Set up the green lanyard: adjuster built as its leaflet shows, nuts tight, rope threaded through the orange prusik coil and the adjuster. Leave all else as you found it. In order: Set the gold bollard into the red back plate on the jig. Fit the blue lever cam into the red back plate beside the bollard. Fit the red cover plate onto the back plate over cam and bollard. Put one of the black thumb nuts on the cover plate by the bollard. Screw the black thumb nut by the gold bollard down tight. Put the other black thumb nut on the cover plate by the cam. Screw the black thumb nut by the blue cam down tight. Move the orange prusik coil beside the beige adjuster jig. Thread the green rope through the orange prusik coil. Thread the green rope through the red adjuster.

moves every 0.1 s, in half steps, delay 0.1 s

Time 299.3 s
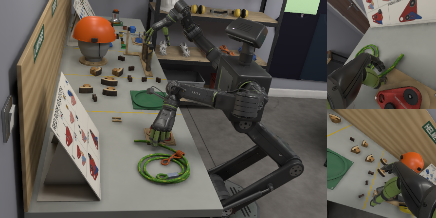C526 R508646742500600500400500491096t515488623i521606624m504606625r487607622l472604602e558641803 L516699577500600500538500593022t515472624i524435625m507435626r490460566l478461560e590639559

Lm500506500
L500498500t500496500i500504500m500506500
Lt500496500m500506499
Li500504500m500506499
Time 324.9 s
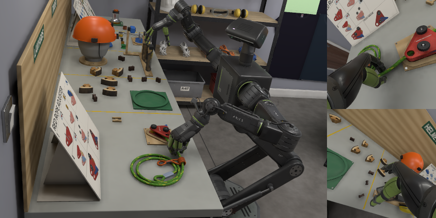C526 R508646742500600500400500491096t515488623i521606624m504606625r487607622l472604602e558641803 L536699565501600500593499538013t515468624i524439625m506441625r490459566l479461560e631663551

Lt500497500i500505500m500505500
Lt500497500i500505500m500505500
Lt500496500i500505500m500506500
Lt500495500i500505500m500506499
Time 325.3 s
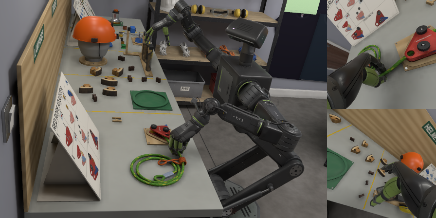C526 R508646742500600500400500491096t515488623i521606624m504606625r487607622l472604602e558641803 L536699565501600500593499538009t515468625i524444626m506445626r490459566l479461560e631663551

Lt500493500i500506500m500507499
Lt500498499i499507499m500508498
Li499508498
Lt500487497i498506498m499507497
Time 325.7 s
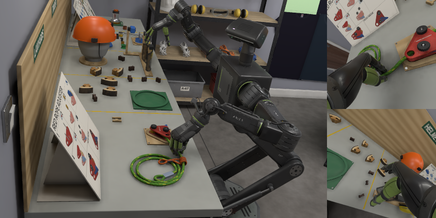C526 R508646742500600500400500491096t515488623i521606624m504606625r487607622l472604602e558641803 L536699565501600500593499538008t515471626i524449626m507448627r490459566l479461560e631663551

Lt501479494i498507497m499508495r500500497l500500497
Lt502474492i497508496m498510494l501500497
Lt502475492r500500497
Lr500500497l501499497
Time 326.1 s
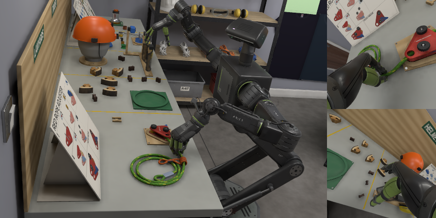C526 R508646742500600500400500491096t515488623i521606624m504606625r487607622l472604602e558641803 L536699565501600500593499538005t515470626i523451625m506448627r490459563l479461557e631663551

hold
Lr500500497
Lr500500497l500500498
Ll500500498
Lr500499497l500500498
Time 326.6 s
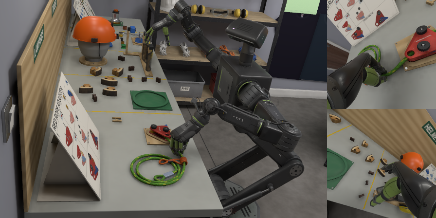C526 R508646742500600500400500491096t515488623i521606624m504606625r487607622l472604602e558641803 L536699565501600500593499538005t514470626i523451625m505448627r490459559l479460554e631663551

Ll500499498
hold
Lr499499499
Ll500499499
Lr499499499
Lr500499499
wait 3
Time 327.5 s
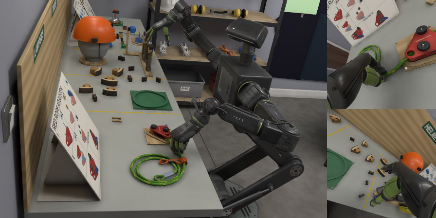C526 R508646742500600500400500491096t515488623i521606624m504606625r487607622l472604602e558641803 L536699565501600500593499538005t514470626i523451625m505448627r490457556l478458551e631663551

hold
L493496507500490500500
L487494515500480500500
L481492521499482501500
L480492522499488501500
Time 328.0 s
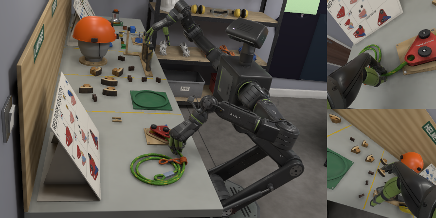C526 R508646742500600500400500491096t515488623i521606624m504606625r487607622l472604602e558641803 L534698567500600500588500547005t514470626i523451625m505448627r490457556l478458551e627660551

L477494522
L476494524500500500500
L476494524
L479496524500502500500
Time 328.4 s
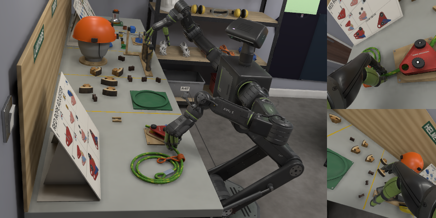C526 R508646742500600500400500491096t515488623i521606624m504606625r487607622l472604602e558641803 L529697572500600500587500548005t514470626i523451625m505448627r490457556l478458551e620656551

L479496524500506500500e473478503
L478496521500508500500
L478494521500510500500
L478498521500514500500
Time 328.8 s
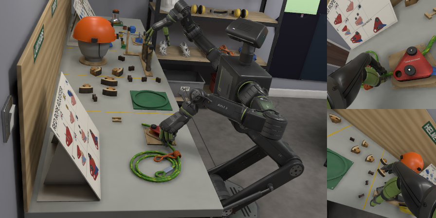C526 R508646742500600500400500491096t515488623i521606624m504606625r487607622l472604602e558641803 L524697577500600500590500544005t514470626i523451625m505448627r490457556l478458551e615652551

L480498520500514500500
L481496518501514501500
L489496512
hold
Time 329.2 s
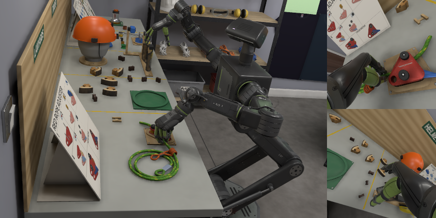C526 R508646742500600500400500491096t515488623i521606624m504606625r487607622l472604602e558641803 L520697581500600501594500535005t514470626i523451625m505448627r490457556l478458551e612650552

hold
L500498500
hold
hold
hold
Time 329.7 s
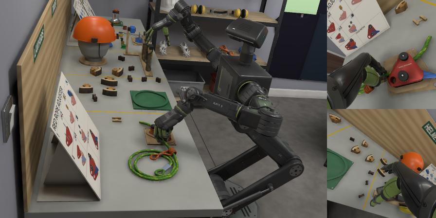C526 R508646742500600500400500491096t515488623i521606624m504606625r487607622l472604602e558641803 L520697581500600501594500535005t514470626i523451625m505449627r490457556l478458551e611650552

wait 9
Lt502476493i498506498m500509495l500500501
Lt502485496i500498500m501501497r500501503l500500502
Lt501496498i500489501m501491498r500502508l501502507
Lt501502498i500490499m501487498r500502506l501502505
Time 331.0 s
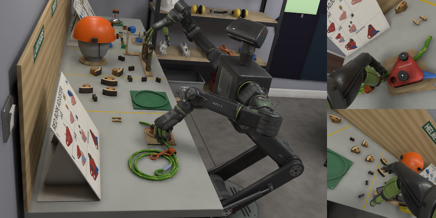C526 R508646742500600500400500491096t515488623i521606624m504606625r487607622l472604602e558641803 L520697581500600501594500535006t515469626i523449626m506446626r490458557l478458552e611650552

Lt500504499i500489498m500488499l500501503
Li500488498m500493500r500500502l500500502
Lt500503500i500493500r500500502
Lt500501500i500497501m500501500r500500502
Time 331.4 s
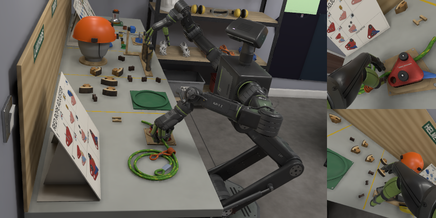C526 R508646742500600500400500491096t515488623i521606624m504606625r487607622l472604602e558641803 L520697581500600501594500535023t515472624i523435624m506434625r490460563l478460557e611650552

L500492500t500499500i500501501r500500502l500500501
L501476499t500499500r500500502l500500501
L503458497t500510500i500490500m500489500
L507446490t500514500i500486500m500486500
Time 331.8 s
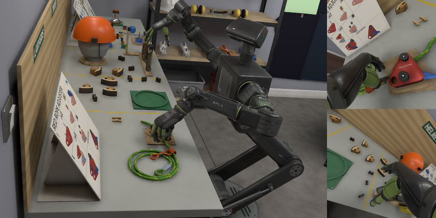C526 R508646742500600500400500491096t515488623i521606624m504606625r487607622l472604602e558641803 L520694580500600501594500535023t515472624i523434625m506435625r490460566l478460559e612649552

L510440482l501501501
L520434472500502500500
L529428464
L540424455
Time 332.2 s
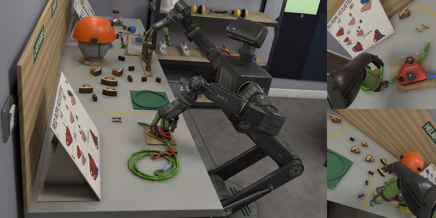C526 R508646742500600500400500491096t515488623i521606624m504606625r487607622l472604602e558641803 L523680576499600500594500535050t515486624i523421625m506421625r490460566l479461560e616649551

L547426451
L551430446
L555432445
L555430445
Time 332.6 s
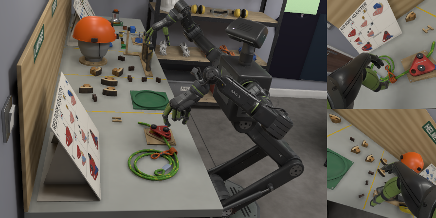C526 R508646742500600500400500491096t515488623i521606624m504606625r487607622l472604602e558641803 L533665564499600500594500535051t515486624i523420625m506421625r490460566l479461560e622652551

L546442452
L524468476499502499500
hold
L499498501
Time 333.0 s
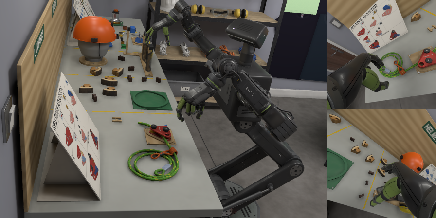C526 R509646742500600500400500491096t515488623i521606624m504606625r487607622l472604602e558641803 L541656557500600500594500535051t515486624i523420625m506421625r490460566l479461560e624652551

hold
hold
hold
hold
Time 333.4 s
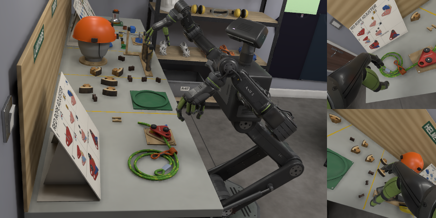C526 R508646742500600500400500491096t515488623i521606624m504606625r487607622l472604602e558641803 L541656557500600500594500535051t515486624i523420625m506421625r490460566l479461560e624652551

hold
hold
hold
hold
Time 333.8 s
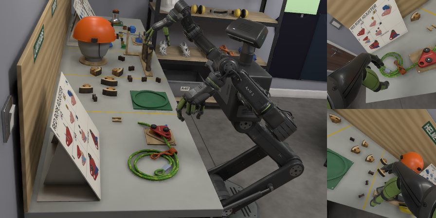C526 R508646742500600500400500491096t515488623i521606624m504606625r487607622l472604602e558641803 L541656557500600500594500535051t515486624i523420625m506421625r490460566l479461560e624652551

hold
hold
hold
hold
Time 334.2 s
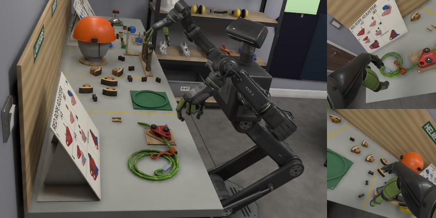C526 R508646742500600500400500491096t515488623i521606624m504606625r487607622l472604602e558641803 L541656557500600500594500535051t515486624i523420625m506421625r490460566l479461560e624652551

done
